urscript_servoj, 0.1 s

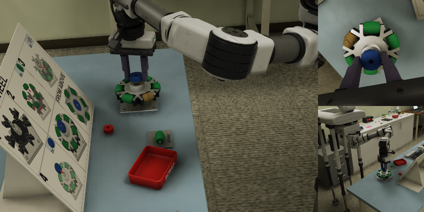R joints -46 108 85 107 71 90 -137, 701 -83 89, -1 0 -100, 96 -27 -1, 36. Torso joints 492. Base. Camera 644 1114 810, 0 -82 -57, -100 4 -6
servoj([-0.7969, 1.8766, 1.4823, 1.8702, 1.2467, 1.5651, -2.3877])
rq_move(171)
set_torso([0.492])
set_base([0.000, 0.000, 0.0000])

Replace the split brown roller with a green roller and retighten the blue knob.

servoj([-0.7983, 1.8831, 1.4746, 1.8659, 1.2384, 1.5717, -2.3834])
rq_move(193)
set_base([0.000, 0.000, 0.0001])
